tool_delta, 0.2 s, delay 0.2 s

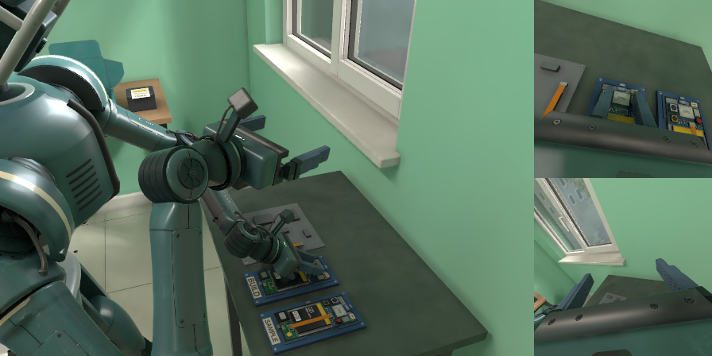R 23 287 574, 64 16 75, 74 12 -66, 110. L 90 723 777, 77 59 25, 31 0 -95, 35. Base. Camera 757, -1 53 85, 100 3 0

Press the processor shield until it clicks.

R500500500 L497500505500500500475
